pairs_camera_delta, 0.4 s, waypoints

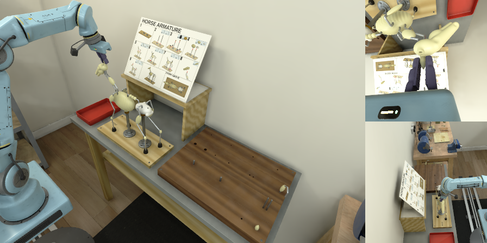R -350 -273 930, 18 67 72, -78 -34 52, 11. Base. Camera 714, 6 -79 -61

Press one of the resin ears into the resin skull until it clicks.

position x=+4 y=+0 z=-2 rotation rx=-0.3 ry=+0.1 rz=+0.3 grip=-11 | base forward=+0 left=+0 turn_left=+0.0
